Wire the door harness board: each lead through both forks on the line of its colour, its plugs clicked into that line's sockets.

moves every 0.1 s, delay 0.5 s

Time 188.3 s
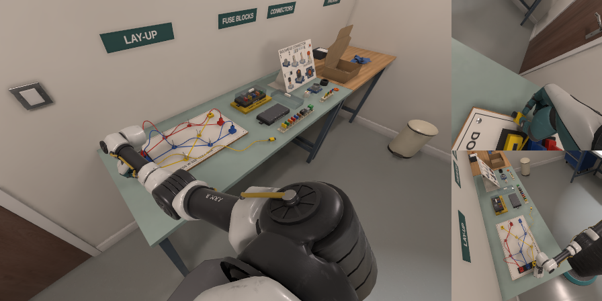C546 R406668369517594529412528462000t516535622i517558623m506543573r490540565l478539558e470608308 E448545

Rt500502500
hold
R501498498t500507499i500496500
Rt500507499
Rt500506500i500495500
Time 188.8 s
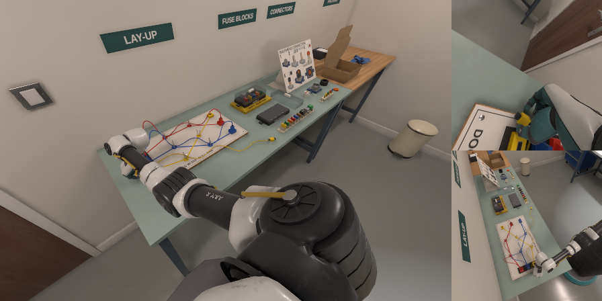C546 R407671371517594530412528462018t515523625i515568625m506543575r490540566l478539560e470607310 E448545

Rt500504500i500495500
Rt500503500i500495500
Rt500501500i500499500
Rt501507498i501493498m500500499r500500499l501500499
Rt501514496i502487496m500500497r500500497l501500497
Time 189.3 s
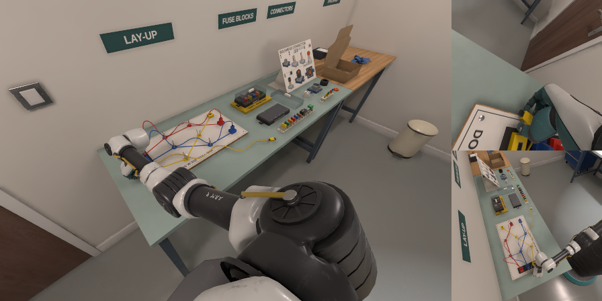C546 R407671370517594530412528462012t515528624i515566625m506543575r490540566l478539560e470607309 E448545

Rt502517494i503484494
Ri503484494m500500497r500500497l501500497
Rt502517495i503483494m500500497r500500497
Rm500500497r500500497l500500498
Rm500500497r500500497l500500498
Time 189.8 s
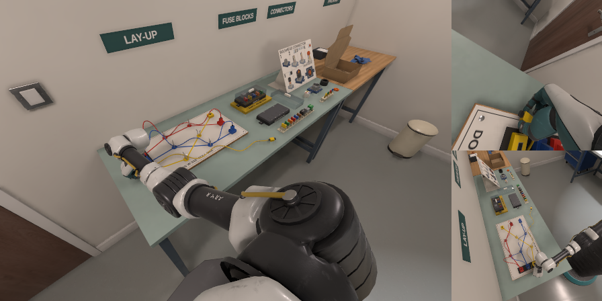C546 R407671370517594530412528462007t515530624i515562626m506543574r490540566l479539559e470607309 E448545

hold
Rm500500497r500501497l500501498
R500496498
R502490497m500500497l500501498
R503481496m500500497r499501499
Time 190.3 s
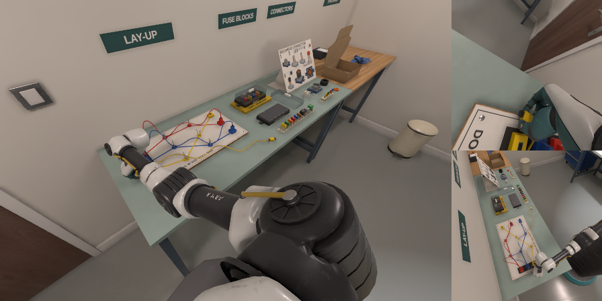C546 R407671370517594530412528462006t515532624i516561625m507544570r490540561l479539555e470607309 E448545

R507470493500502501500
R511463491500506502500
R518472489499515504500m500501499r500501499l500501499
R523483489498523506500
R526494489498526507500
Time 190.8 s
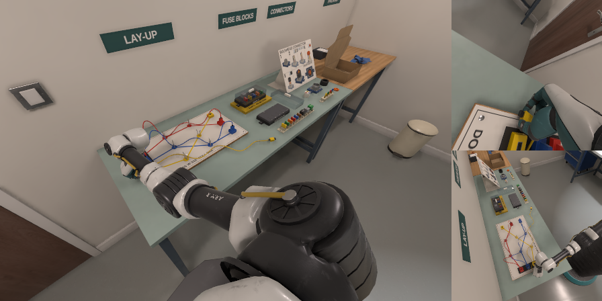C546 R407670370517594530412528462006t515532624i516561625m507544565r491541557l479541552e471608309 E448545

R526497489498527507500
R525499489498528507500
R525499489498528507500
R525499489499528507500
R526499489499528508500
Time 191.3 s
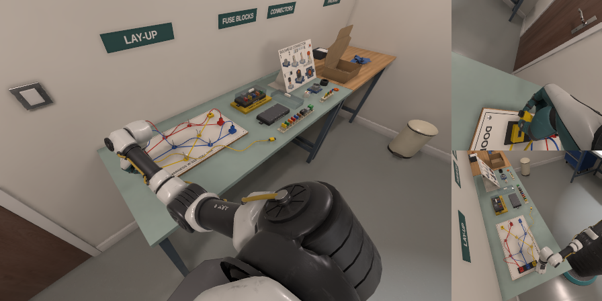C546 R414658366517595526405522479006t515532624i516561625m507545563r490542556l478542551e479619304 E448545

R525498489498527508500
R525501489498526507500
R525512487499523506500
R523525485499518504500
R517533486499510502500
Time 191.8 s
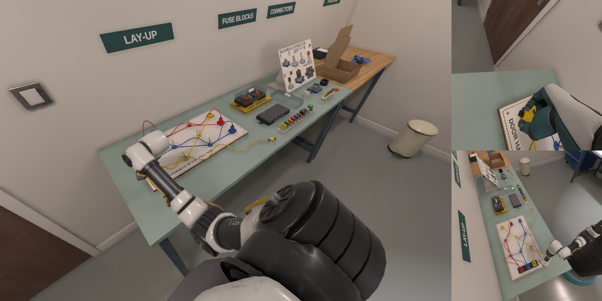C546 R426657361514598515404510525006t515532624i516561625m507545563r490542556l478542551e493632294 E448545

R511533489
R505526493
R501516497
Rt504517495r500501500
R500501499
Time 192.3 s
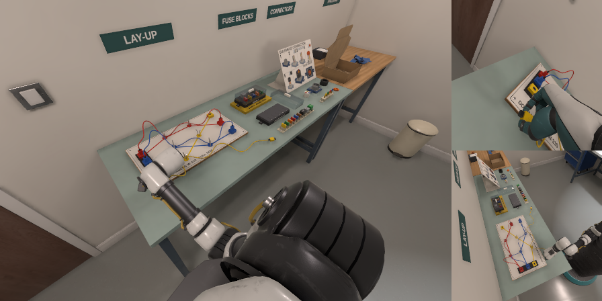C546 R438662355507599508421500561006t515532624i516561625m507545563r490542556l478542551e505640282 E448545

hold
hold
hold
Rt502511497i501489497
Rt500503499i500497499
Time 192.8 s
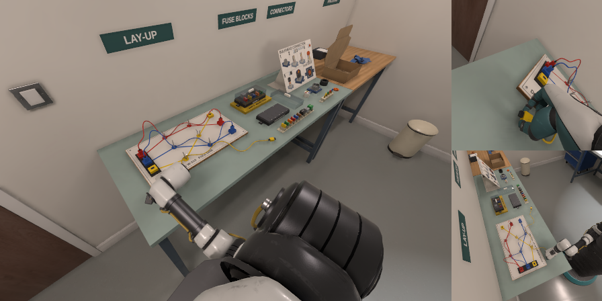C546 R441673353506600508423500564006t514532624i516561625m507545563r490543556l478542551e509641277 E448545

Rt500499500i500502500
Rt500497500i500504500
Rt501494500i500507500m500500501r500499501l500500501
Rt501488500i500513500m500499505r500498503l500498504
Rt501487500i499514500m500499506r500497504l500499503
Rt501489500i499512500m500500506r500499506l501498505
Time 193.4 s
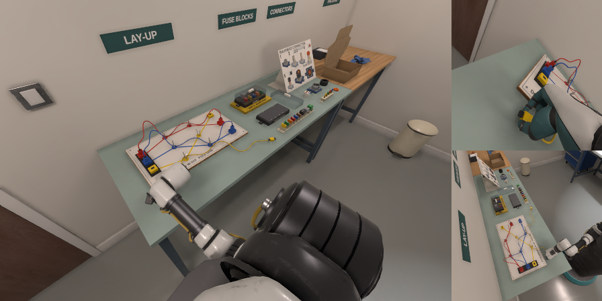C546 R441673353506600508423500564007t515531624i516561625m507545563r490543556l478542551e509641277 E448545

Rm500500506l501500503
Ri499505500m500500506r500500504l501499505
Rt500509499i500494500m500500503l500500503
Rt500517498i501486499m500500498r500500499l500500499
Rt501522496i502481497r500500497
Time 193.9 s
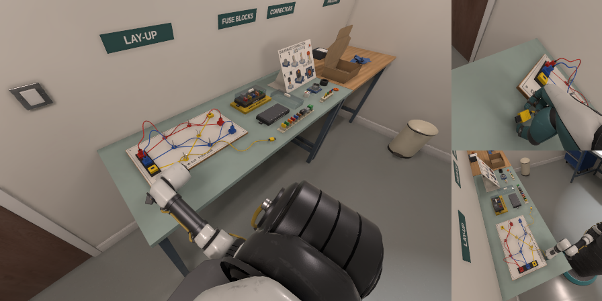C546 R441673353506600508423500564023t515520624i516573625m507544567r490541559l478540554e509641277 E448545

Rt501515497m500500497l501501497
Rt500503500i500497500m500500497r500500497l501501498
Rt500500501i500500501m500500497r500500497l501501498
Rt500499501i500501501m500500497r500501498l500500498
Rt500499500i500502500
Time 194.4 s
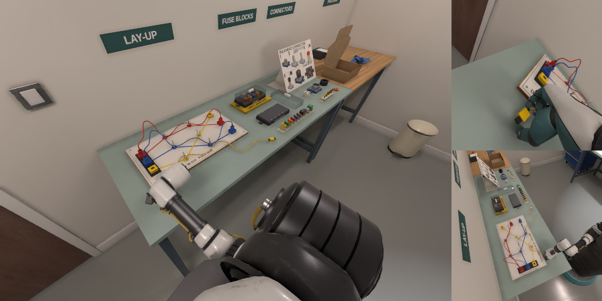C546 R441674353506600508423500564020t515523623i515574625m507544573r490540564l479539558e509641277 E448545

Rm499500500r500501501l500499501
Rt500499500i500503500m500500502r500500502
R499496500t500501500i500500501m500500503r500500503l500500502
R499491499m500500503l500500502
R499482499t500495500i500501500
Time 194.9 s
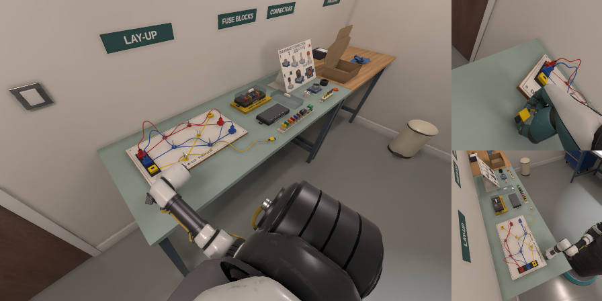C546 R441673353506600508423500564015t515527624i515570625m507544568r490541560l479541554e509641277 E448545

R499474498r500499501
R498468497t500496501m500500504r500499504l500499503
R496465495t500497500i500502500r500499503
R496469495t500498500m500500502l500500502
R496475496m500500501
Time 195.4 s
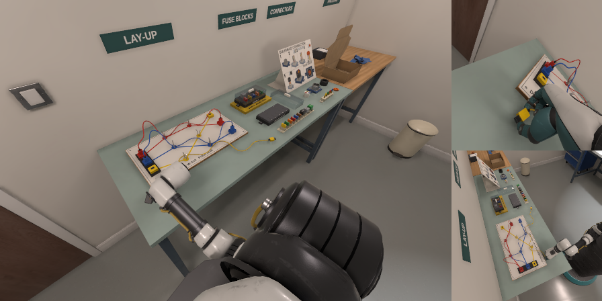C546 R441672353506600507423500564016t515527624i515571626m506544570r491541562l479540556e509641277 E448545

R497485497
R499493498
hold
hold
hold
